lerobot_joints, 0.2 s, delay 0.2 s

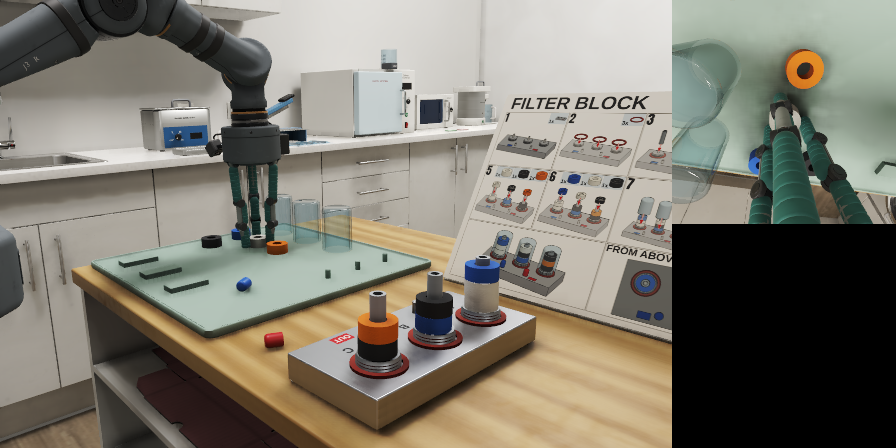R joints -74 75 52 67 -20 72 10, 575 147 24, 1 0 -100, -50 -86 0, 33. Torso joints 720. Base. Camera 40 -687 267, 64 74 -22, 75 -66 -2
{"j1.pos": -74.4, "j2.pos": 74.8, "j3.pos": 51.6, "j4.pos": 66.6, "j5.pos": -20.1, "j6.pos": 71.8, "j7.pos": 9.9, "grip.pos": 26, "t1.pos": 720.4, "forward.pos": 0.0, "left.pos": 0.0, "turn_left.pos": 0.0}

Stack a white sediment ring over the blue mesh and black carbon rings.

{"j1.pos": -72.3, "j2.pos": 76.6, "j3.pos": 46.4, "j4.pos": 69.4, "j5.pos": -21.0, "j6.pos": 74.9, "j7.pos": 5.0, "grip.pos": 22, "t1.pos": 720.3, "forward.pos": 0.0, "left.pos": 0.0, "turn_left.pos": 0.0}
